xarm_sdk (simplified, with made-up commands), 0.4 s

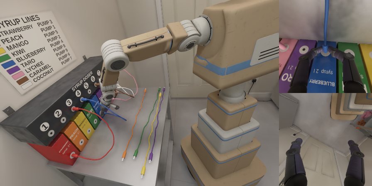R 271 -345 285, 0 0 -100, 0 100 0, 126, tips 0 -74 146, 0 74 147. L 235 771 52, 38 42 -83, -86 50 -14, 8, tips 0 12 146, 0 -12 146. Base. Camera -477 569 609, 82 -8 -57, -25 -94 -22
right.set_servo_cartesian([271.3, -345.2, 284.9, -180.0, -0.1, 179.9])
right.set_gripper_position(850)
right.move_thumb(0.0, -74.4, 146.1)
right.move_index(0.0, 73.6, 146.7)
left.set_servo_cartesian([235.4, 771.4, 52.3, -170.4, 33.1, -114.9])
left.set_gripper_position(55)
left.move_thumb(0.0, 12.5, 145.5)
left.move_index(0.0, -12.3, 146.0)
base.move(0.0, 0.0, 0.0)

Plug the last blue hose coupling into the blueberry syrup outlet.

right.set_servo_cartesian([271.0, -346.4, 284.5, -180.0, 0.0, 179.9])
left.set_servo_cartesian([241.7, 782.5, 53.9, -170.4, 33.4, -114.7])
left.set_gripper_position(0)
left.move_thumb(0.0, -17.9, 127.3)
left.move_index(0.0, 29.9, 115.8)
base.move(0.1, 0.0, 0.0)
